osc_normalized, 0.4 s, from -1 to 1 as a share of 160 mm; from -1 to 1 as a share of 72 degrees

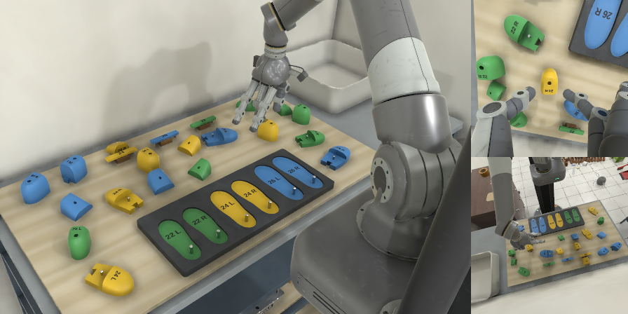R 643 -268 104, 0 0 -100, -21 98 0, 53, tips 0 -39 176, 30 125 157, 0 37 178, -30 122 159. Base. Camera -168 576 781, 60 -54 -59, -64 -76 3

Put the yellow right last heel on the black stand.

[0.007, -0.006, -0.185, 0.000, 0.000, 0.000, 0.27, 0.000, 0.000, 0.000, 0.000, 0.000, 0.000, 0.000, 0.000, 0.000, 0.000, 0.007, -0.008, 0.000, 0.000, 0.000]
